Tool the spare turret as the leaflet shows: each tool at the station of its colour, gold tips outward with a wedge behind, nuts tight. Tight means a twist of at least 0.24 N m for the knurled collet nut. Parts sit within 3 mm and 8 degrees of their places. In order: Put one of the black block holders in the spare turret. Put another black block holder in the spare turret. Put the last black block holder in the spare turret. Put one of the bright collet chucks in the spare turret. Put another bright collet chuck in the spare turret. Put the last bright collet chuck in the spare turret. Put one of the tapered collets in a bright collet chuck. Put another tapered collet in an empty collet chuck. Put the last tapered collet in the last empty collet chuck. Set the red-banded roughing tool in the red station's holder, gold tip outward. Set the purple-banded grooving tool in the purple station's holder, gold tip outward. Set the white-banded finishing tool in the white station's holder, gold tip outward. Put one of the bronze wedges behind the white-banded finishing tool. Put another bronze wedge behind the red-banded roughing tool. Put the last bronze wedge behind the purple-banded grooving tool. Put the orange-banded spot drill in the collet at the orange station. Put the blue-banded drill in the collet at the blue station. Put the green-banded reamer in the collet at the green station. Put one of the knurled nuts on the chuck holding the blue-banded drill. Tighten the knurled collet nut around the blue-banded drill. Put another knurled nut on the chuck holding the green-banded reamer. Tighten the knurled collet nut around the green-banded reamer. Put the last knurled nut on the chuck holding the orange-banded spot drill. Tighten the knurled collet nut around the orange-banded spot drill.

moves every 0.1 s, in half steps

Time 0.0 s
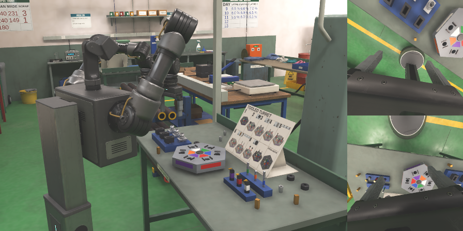C515 R496605626500600500434500575110e508508566 L462612724500600500566500425110e400533719

hold
R500496500 L500496500
R500486500e500486500 L500484500e500486500
R500470500e500468500 L500470500e500468500
R500454500e500454500 L500454500e500454500
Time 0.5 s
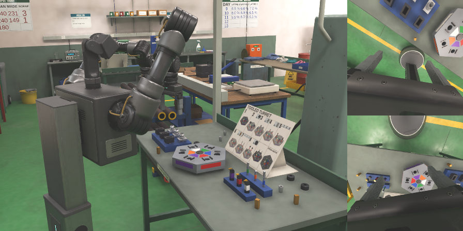C515 R496603626500600500434500575110e508505565 L462609724500600500566500425110e400531719

R498444499e497450497 L498444499e499448497
R498444499e498450495 L498442499e499450497
R499450497e499452497 L498448499e501452498
R501452498e501454498 L500452500e500454500
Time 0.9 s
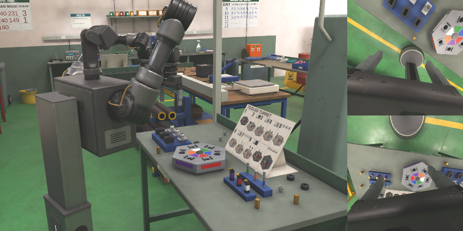C515 R496593626500600500434500575110e508496565 L462600724500600500566500425110e400521719

R502454501e500454500 L502454501e500454500
R500454500e500454500 L502456501e500454500
R500454500e499454502 L501456498e500454500
R498454499e502454501 L499456497e500454500
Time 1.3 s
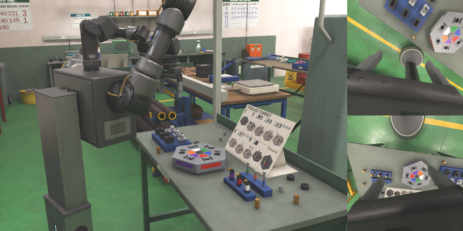C515 R496583626500600500434500575110e508487565 L462590724500600500566500425110e400512719

R500454500e501454503 L498454499e500454500
R500458500e501454503 L500456500e499456502
R500466500e504456506 L500464500e500460504
R500480500e504472506 L500480500e500474504
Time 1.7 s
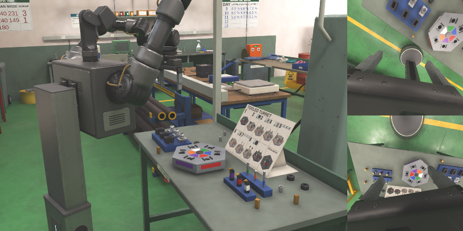C515 R496575626500600500434500575110e508478565 L462582723500600500566500425110e400503719

R500494500
hold
hold
hold
